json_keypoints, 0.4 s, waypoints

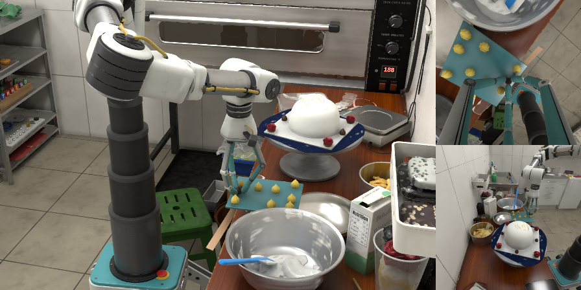R 359 -277 888, 0 0 -100, -100 3 0, 12, tips 0 -12 199, 11 7 200, -11 6 200. Base. Camera 475 -1476 1628, -12 88 -46, 99 13 -1
{"arm": {"points": [358.4, -277.3, 1008.1, 374.7, -277.9, 888.1, 342.4, -277.0, 888.1], "thumb": [0.0, -12.5, 199.3], "index": [11.0, 6.7, 199.7], "middle": [-10.6, 6.1, 199.6]}, "base": [0.0, 0.0, 0.000]}

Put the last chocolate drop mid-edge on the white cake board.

{"arm": {"points": [387.9, -237.5, 1048.3, 397.9, -237.4, 928.3, 378.0, -236.6, 928.3], "thumb": [0.0, -9.6, 198.6], "index": [5.6, 3.1, 197.5], "middle": [-5.2, 3.4, 197.6]}, "base": [0.1, 0.0, 0.000]}
